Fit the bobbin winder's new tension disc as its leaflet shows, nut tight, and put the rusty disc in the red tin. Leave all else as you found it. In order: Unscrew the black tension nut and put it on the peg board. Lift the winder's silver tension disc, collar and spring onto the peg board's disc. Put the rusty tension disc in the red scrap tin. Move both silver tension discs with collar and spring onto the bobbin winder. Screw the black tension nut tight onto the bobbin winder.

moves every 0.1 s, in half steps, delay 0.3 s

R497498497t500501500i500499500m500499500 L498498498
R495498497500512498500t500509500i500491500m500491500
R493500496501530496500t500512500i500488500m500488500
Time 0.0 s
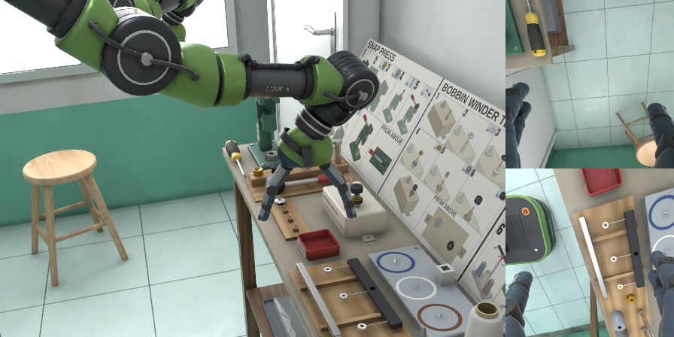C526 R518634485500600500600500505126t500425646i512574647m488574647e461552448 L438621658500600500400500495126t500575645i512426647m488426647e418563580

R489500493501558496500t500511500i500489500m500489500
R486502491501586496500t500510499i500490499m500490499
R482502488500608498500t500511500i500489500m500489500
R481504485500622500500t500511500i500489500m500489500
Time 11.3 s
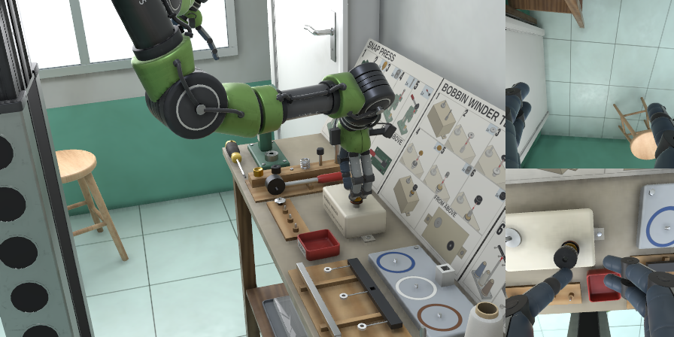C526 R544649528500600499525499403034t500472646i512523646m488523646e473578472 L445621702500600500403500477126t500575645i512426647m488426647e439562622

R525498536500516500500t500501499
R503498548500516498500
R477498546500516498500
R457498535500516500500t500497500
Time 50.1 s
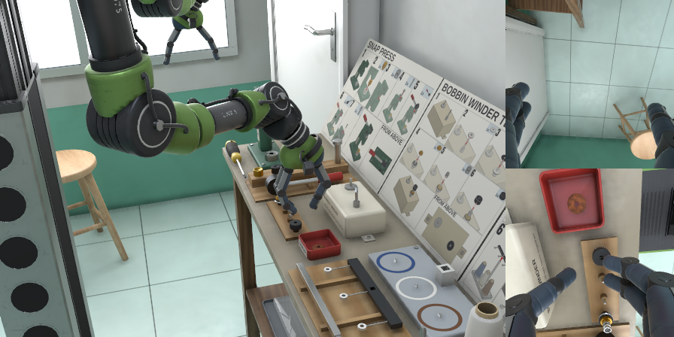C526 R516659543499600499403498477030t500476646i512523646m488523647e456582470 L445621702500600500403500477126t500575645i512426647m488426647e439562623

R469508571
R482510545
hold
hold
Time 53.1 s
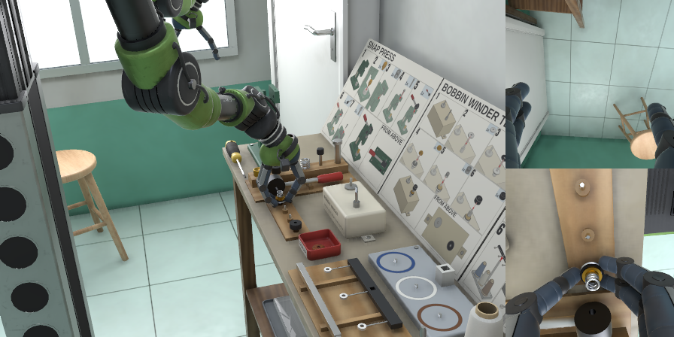C526 R507670567498600500403498477018t500482646i512518646m488516647e461576490 L445621702500600500403500477126t500575645i512426647m488426647e439563622

hold
hold
hold
hold
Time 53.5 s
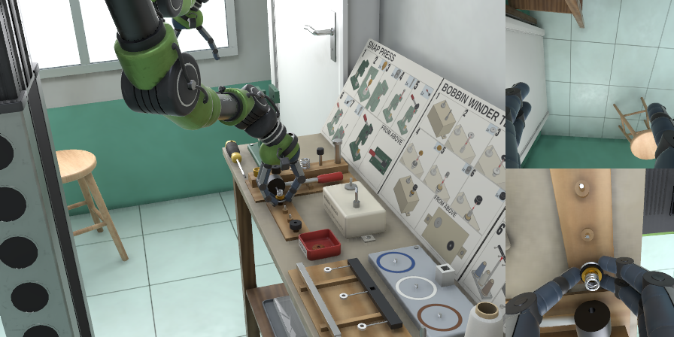C526 R507670566498600500403498477018t500482646i512518646m488516647e461576490 L445621702500600500403500477126t500575645i512426647m488426647e439563622

hold
R498490498
R498480498
R498468498
R499458496
R501442494
R508428492
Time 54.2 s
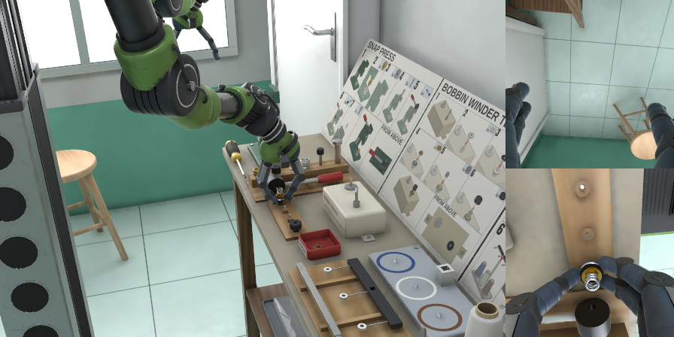C526 R507667567498600500403498477018t500482646i512518646m488516647e461577489 L445621702500600500403500477126t500575645i512426647m488426647e439563622

R523418481
R542420467
R567434450
R585456435
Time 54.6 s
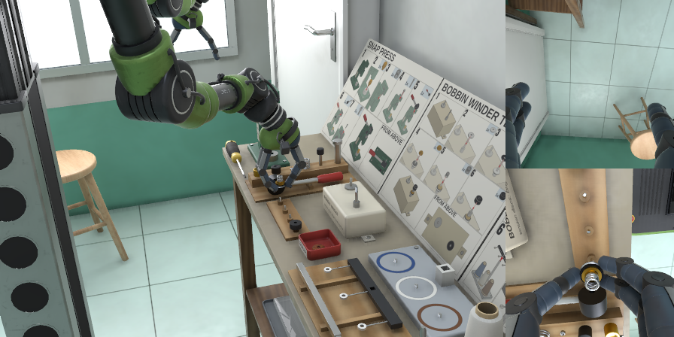C526 R508657566498600500403498477018t500482646i512518646m488516647e460578484 L445621702500600500403500477126t500575645i512426647m488426647e439563622

R596470428
R601480425
R604480423
R603482425
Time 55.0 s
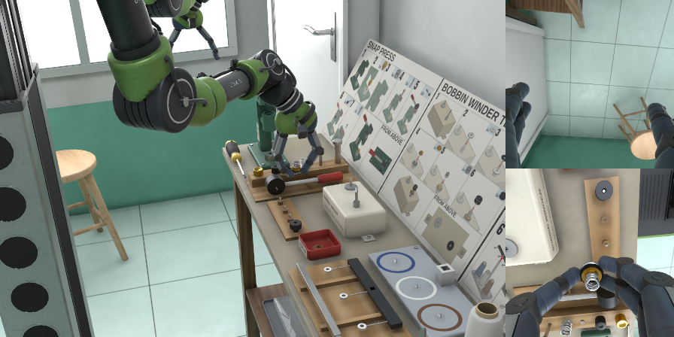C526 R520648557498600500403498477018t500482646i512518646m488516647e461580479 L445621702500600500403500477126t500575645i512426647m488426647e439562622

R596486428
R586492436
R565502449
R545512463
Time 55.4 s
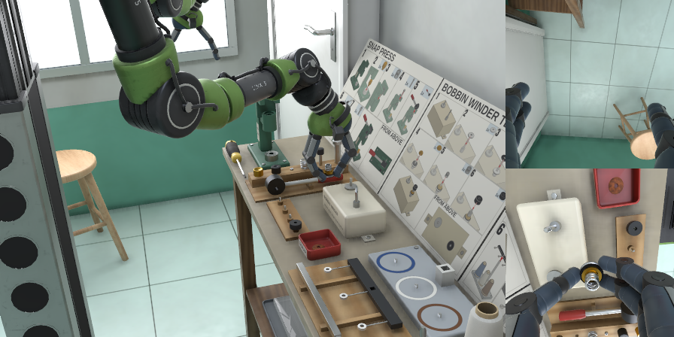C526 R537646545498600500403498477018t500482646i512518646m488516647e464580476 L445621702500600500403500477126t500575645i512426647m488426647e439562622

R523512479
hold
hold
hold
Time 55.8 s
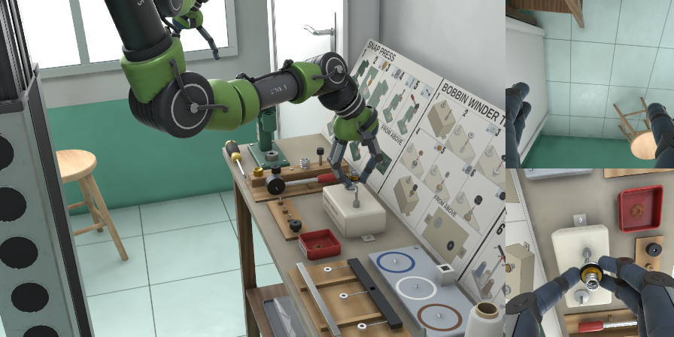C526 R546647538498600500403498477018t500482646i512518646m488516647e467579476 L445621702500600500403500477126t500575645i512426647m488426647e439562622

R498500498
hold
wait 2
R498502500
R500506500
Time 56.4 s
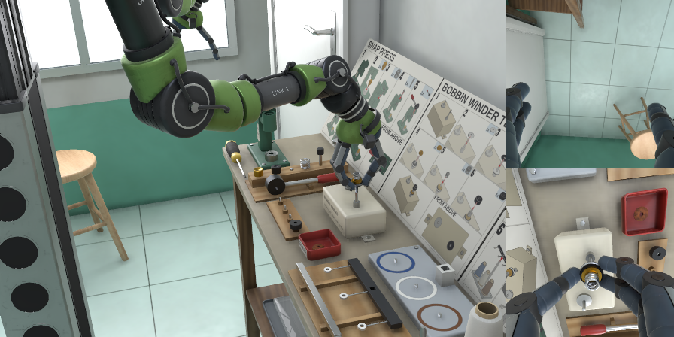C526 R546648538498600500403498477018t500482646i512518646m488516647e467579476 L445621702500600500403500477126t500575645i512426647m488426647e439562622

R500510500
hold
R498506498
hold
R498502498
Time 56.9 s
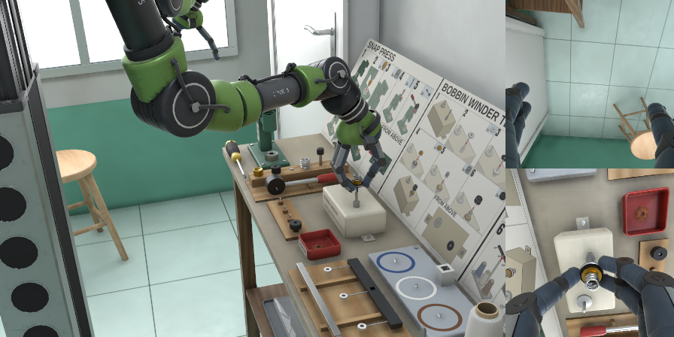C526 R547649538498600499403498477018t500482646i512518646m488516647e468579476 L445621702500600500403500477126t500575645i512426647m488426647e439562622

R498502498
Rm500498500
hold
hold
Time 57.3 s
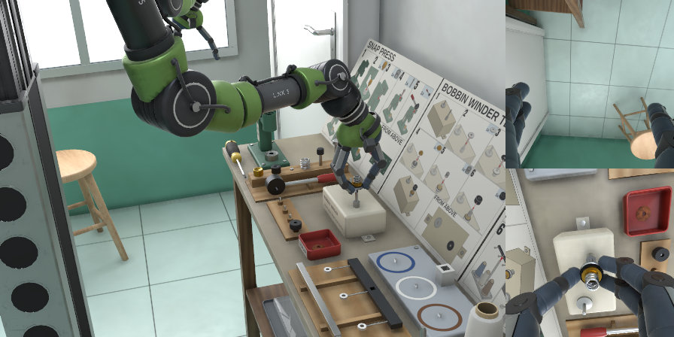C526 R547650538498600500403498477018t500482646i512518646m488516647e468579476 L445621702500600500403500477126t500575645i512426647m488426647e439562622

hold
hold
hold
hold
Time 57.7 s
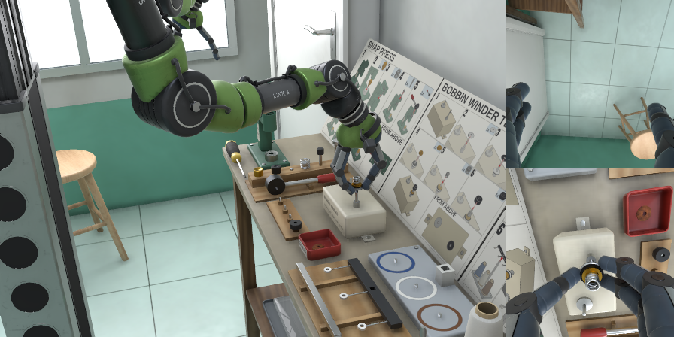C526 R547650538498600500403498477018t500482645i512518646m488517647e468579476 L445621702500600500403500477126t500575645i512426647m488426647e439562622

hold
R498500498
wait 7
R498500498
R498502498
R498506498
R498508498
R498508500
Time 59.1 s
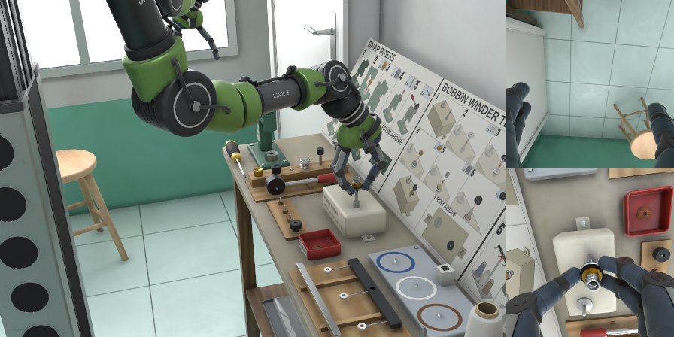C526 R547650538498600500403498477018t500482645i512518646m488517647e468579476 L445621702500600500403500477126t500575645i512426647m488426647e439562622

R498508500
hold
R498504498
hold
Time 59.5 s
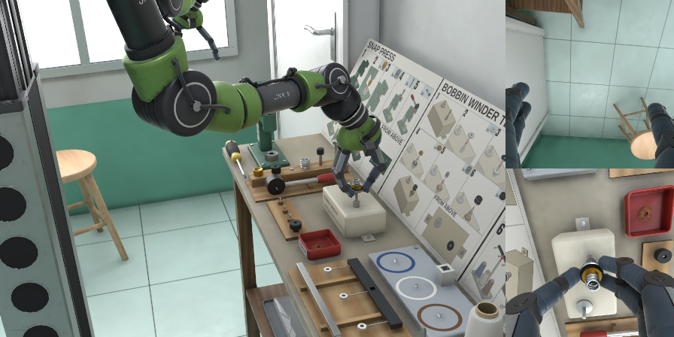C526 R546651538498600499403498477018t500482645i512518646m488517647e468579477 L445621702500600500403500477126t500575645i512426647m488426647e439562622

hold
hold
hold
R500500498
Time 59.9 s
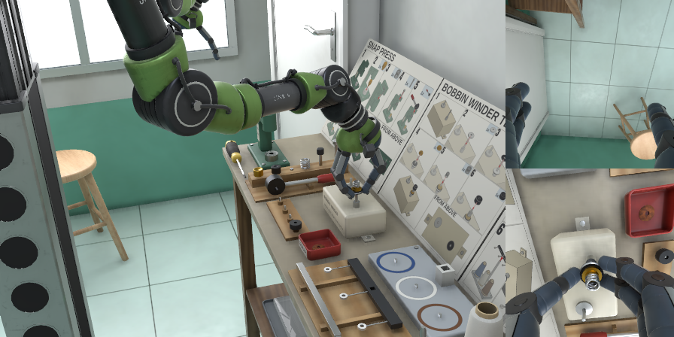C526 R546652539498600500403498477018t500482645i512518646m488517647e468579477 L445621702500600500403500477126t500575645i512426647m488426647e439562622

hold
hold
R498500498m500496499
hold
hold
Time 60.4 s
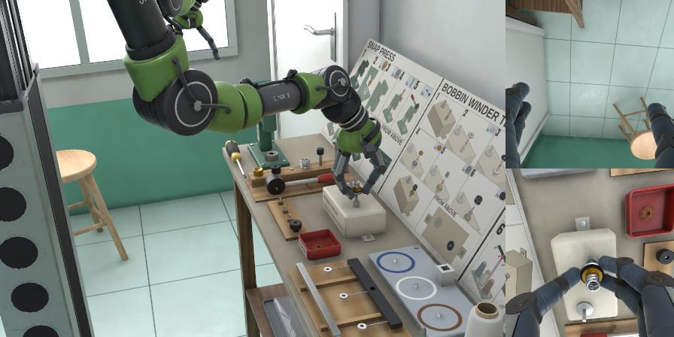C526 R547652539498600500403498477018t500482645i512518646m488517647e468579477 L445621702500600500403500477126t500575645i512426647m488426647e439562622

hold
R498500498
hold
hold
hold
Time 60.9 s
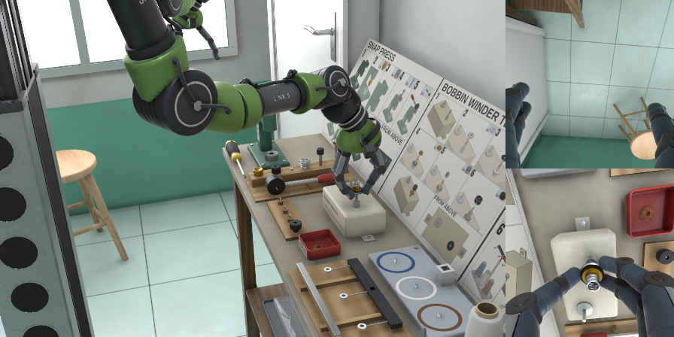C526 R547653539498600500403498477018t500482645i512518646m488516647e468579477 L445621702500600500403500477126t500575645i512426647m488426647e439562622

hold
hold
hold
hold
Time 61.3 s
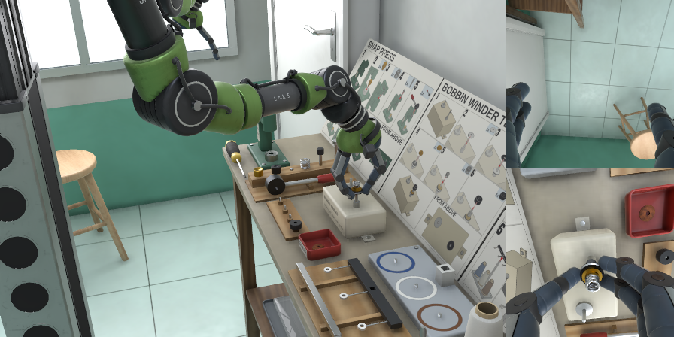C526 R547653539498600500403498477018t500482645i512518646m488516647e468579477 L445621702500600500403500477126t500575645i512426647m488426647e439562622

R498498498
R499496496
hold
hold
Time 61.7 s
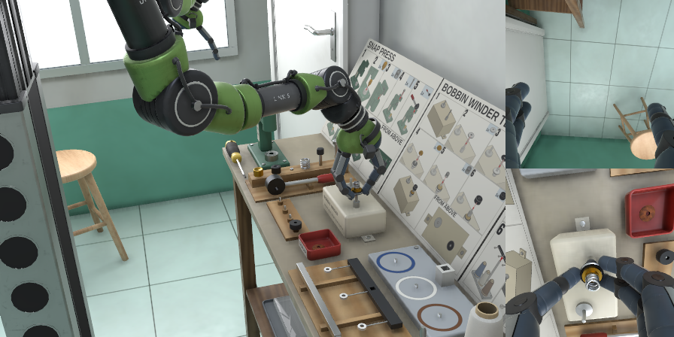C526 R547653538498600499403498477018t500482645i512518646m488516647e468579477 L445621702500600500403500477126t500575645i512426647m488426647e439562622

R500498498
hold
hold
R498498498
R498500498
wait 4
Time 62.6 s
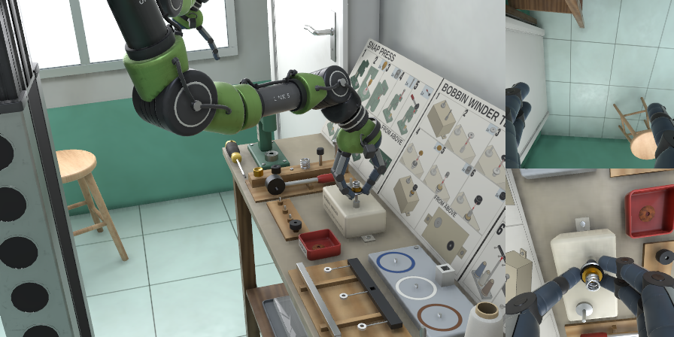C526 R547653538498600500403498477018t500482645i512518646m488516647e468579477 L445621702500600500403500477126t500575645i512426647m488426647e439562622

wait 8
R498502498
hold
R498504498
R498506498
R498510498
R498512498
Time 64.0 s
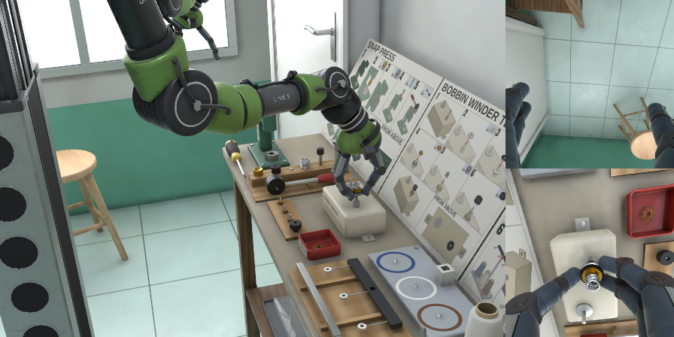C526 R547653538498600500403498477018t500482645i512518646m488516647e468579477 L445621702500600500403500477126t500575645i512426647m488426647e439562622

R498516498
R500516498
R500516498
R498514498
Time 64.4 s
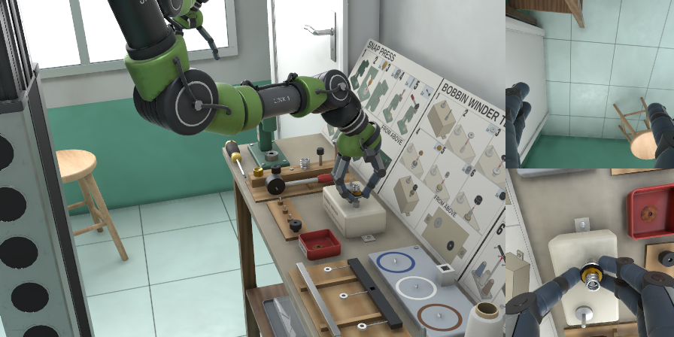C526 R546655538498600500403498477018t500482645i512518646m488516647e469579477 L445621702500600500403500477126t500575645i512426647m488426647e439562622

hold
hold
hold
hold
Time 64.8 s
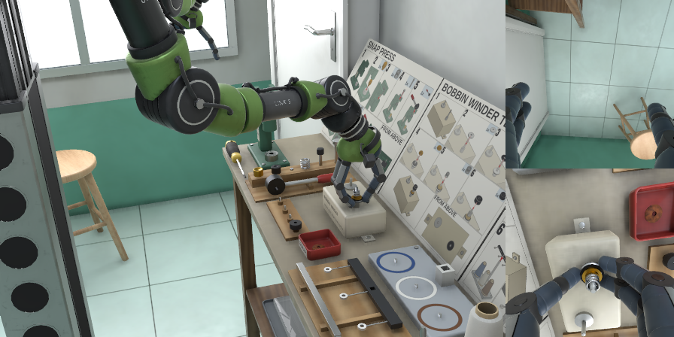C526 R547658538498600499403498477018t500482645i512518646m488516647e469578478 L445621702500600500403500477126t500575645i512426647m488426647e439562622

Rt500501500i500499500m500498499
Rt500501500i500500501m500499500
Rt500498500i500502500m500502500
Rt500497500i500503500m500503500
Rt500496500i500504500m500504500
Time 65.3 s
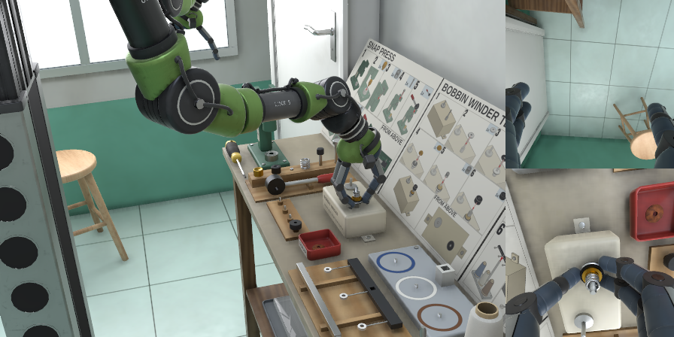C526 R547658538498600500403498477018t500482646i512518647m488516647e469578478 L445621702500600500403500477126t500575645i512426647m488426647e439562622

Rt500496500i500504500m500504500
Ri500502500m500505500
hold
Rm500502499
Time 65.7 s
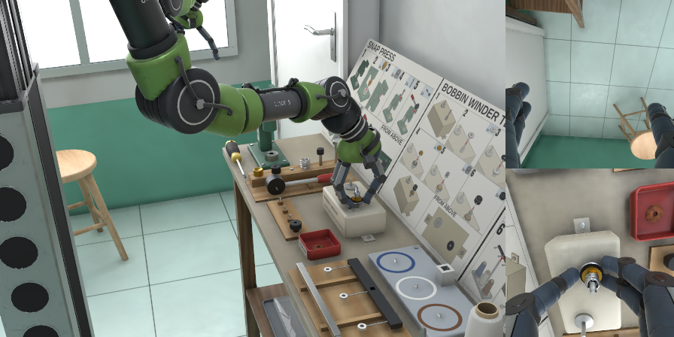C526 R547658538498600500403498477025t500479646i512521647m488519647e469578478 L445621702500600500403500477126t500575645i512426647m488426647e439562622

Rm500500499
R498494498
R498486498
R498474498
